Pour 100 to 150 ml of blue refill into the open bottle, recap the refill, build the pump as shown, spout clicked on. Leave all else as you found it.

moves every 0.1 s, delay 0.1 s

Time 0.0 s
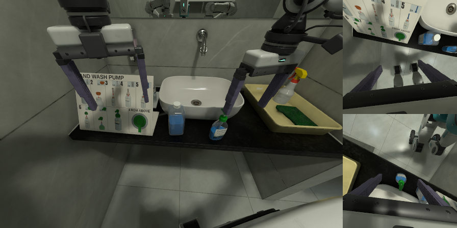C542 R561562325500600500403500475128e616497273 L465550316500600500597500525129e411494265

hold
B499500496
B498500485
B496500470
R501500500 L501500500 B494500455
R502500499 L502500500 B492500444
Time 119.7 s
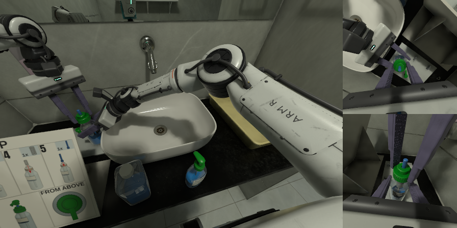C541 R408594330416553490488500599059e527525310 L415577331499600500439500421045e392507260

L501502500500547499500
L501502500500547500500
L501503500500546500500
L501503500500546500500
L500502500500546499500
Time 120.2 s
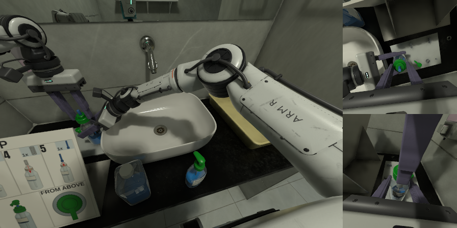C541 R408594330416553490488500599059e526525310 L415577331499600500401499488045e390511261

L500502500500547499500
L501503500500547500500
L501502500500546500500
L500502500500546500500
L500503500500546499500
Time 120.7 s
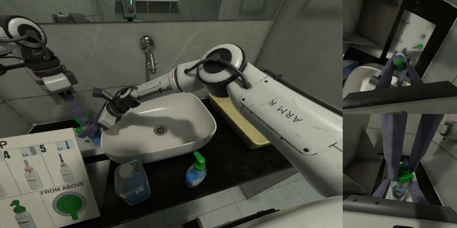C542 R408594330416554490488500599059e526525310 L415577331500600500435500576045e389515261

L500502501500546500500
L500502501500546500500
L500503501500547500500
L500503500500547500500
L500502501500546500500
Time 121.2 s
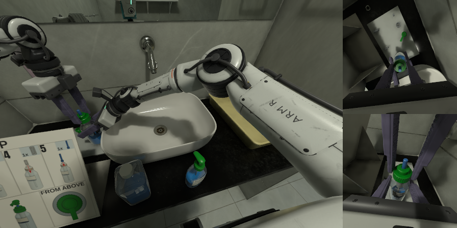C541 R408594330416554490488500599059e526525310 L415577331500600500518500598045e388518262

L500502501500546500500
L500502501500546500500
L500503501500546500500
L500503501500546500500
L500502501500541500500
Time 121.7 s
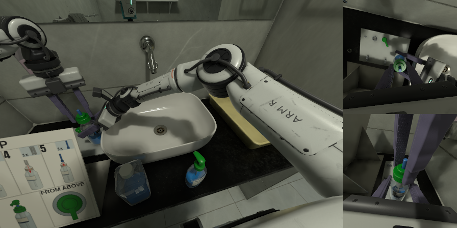C541 R408594330416554490488500599059e526525310 L415578331500600500587500549045e387520262

L500502501501529500500
L501502501501517500500
L501502501500508500500
hold
hold
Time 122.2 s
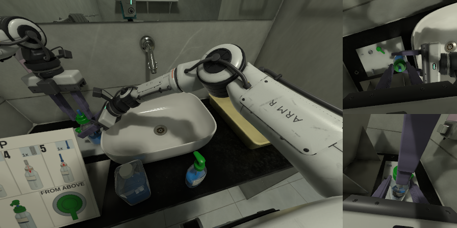C541 R408594330416554490488500599059e526525310 L415578331500600500599500512045e387522263

L500500500500500500511
hold
hold
hold
hold
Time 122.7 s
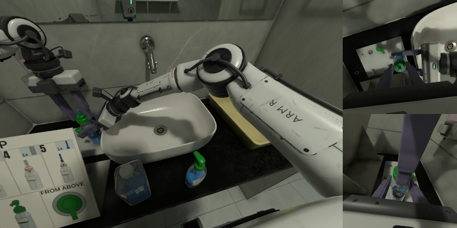C542 R408594330416554490488500599059e526525310 L415578331500600500599500511056e387522262

hold
hold
L500501500500494500500
L500502500500485500500
L500502500500472500500
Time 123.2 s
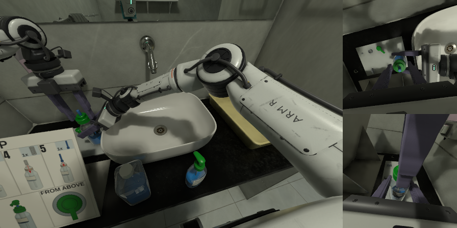C542 R408594330416554490488500599059e526525309 L415578331500600500598500518056e387522263

L500501500500460500500
L500500500500453500500
L500500500500450500500
L500500501501448500500
L500499501501447500500e500494498
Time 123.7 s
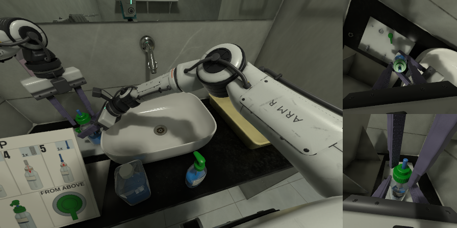C542 R408594330416554490488500599059e526525309 L415578331500600499562501579056e387521262

L500499500500448500500
L500500500500448500500
L500501500500447499500
L500500500500448499500
L500499500500448500500e501494498
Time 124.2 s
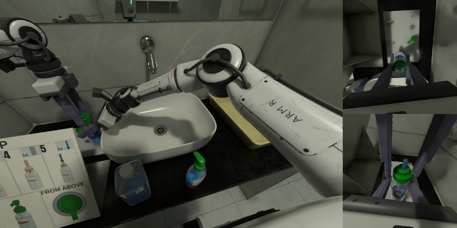C542 R408594330416554490488500599059e526525309 L415578331500600500457500590056e388519262

L500499500500448500500
L500500500500448500500
L499500500500447500500
L500500500500447500500
L500500500500448500500e502493500
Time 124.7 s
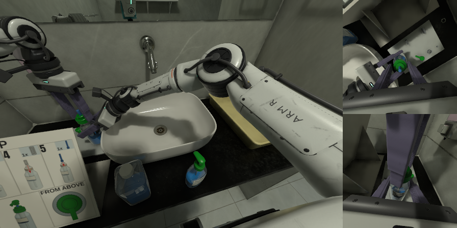C542 R408594330416554490488500599059e526524309 L415578331500600500401500512056e388517261

L500500500500448500500
L500500500500448500500
L500500500500448500500
L500500500500447500500
L500500500500447500500
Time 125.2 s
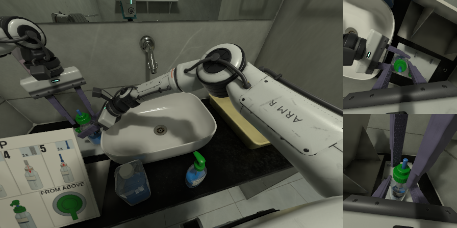C542 R408594330416554490488500599059e526525309 L415578331500600500429500430056e389514261

L500500500500448500500e504492501
L500500500500448500500
L499500500500448500500
L500500500500450500500
L500500501499453500500
